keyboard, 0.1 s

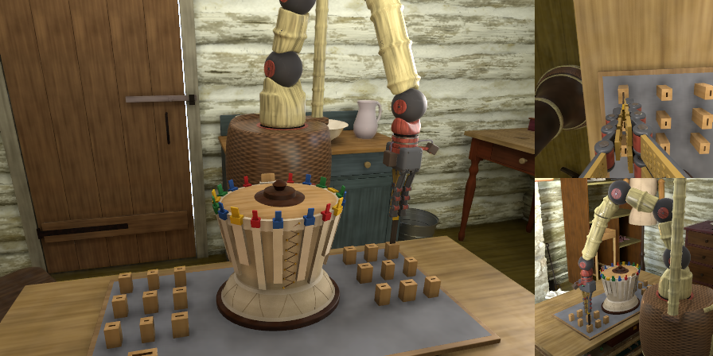R 348 392 910, 0 100 0, 23 0 -97, 2. Base. Camera 551, 0 32 95, 100 0 0

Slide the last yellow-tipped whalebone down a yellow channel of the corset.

> r13 s1 x2
